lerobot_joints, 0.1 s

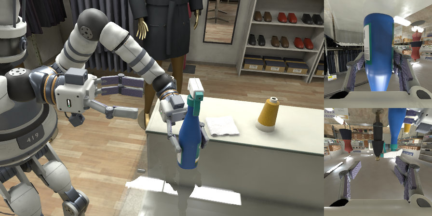R joints 142 29 89 115 -140 -57 84, 507 43 254, 86 49 -11, -50 87 0, 87. L joints 162 -5 -20 104 116 -62 -134, 592 163 81, 75 -59 -31, 62 79 0, 67. Torso joints 390. Camera 766 -275 507, -43 71 -56, 85 53 2
{"right_j1.pos": 141.9, "right_j2.pos": 29.1, "right_j3.pos": 89.3, "right_j4.pos": 115.1, "right_j5.pos": -140.5, "right_j6.pos": -56.8, "right_j7.pos": 84.0, "right_grip.pos": 73, "left_j1.pos": 162.3, "left_j2.pos": -4.8, "left_j3.pos": -19.7, "left_j4.pos": 103.8, "left_j5.pos": 116.0, "left_j6.pos": -62.3, "left_j7.pos": -134.2, "left_grip.pos": 56, "t1.pos": 390.4}

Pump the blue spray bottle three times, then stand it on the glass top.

{"right_j1.pos": 141.9, "right_j2.pos": 29.1, "right_j3.pos": 89.3, "right_j4.pos": 115.1, "right_j5.pos": -140.4, "right_j6.pos": -56.9, "right_j7.pos": 84.0, "right_grip.pos": 73, "left_j1.pos": 162.4, "left_j2.pos": -4.8, "left_j3.pos": -19.7, "left_j4.pos": 103.9, "left_j5.pos": 116.2, "left_j6.pos": -62.4, "left_j7.pos": -134.4, "left_grip.pos": 76, "t1.pos": 390.4}
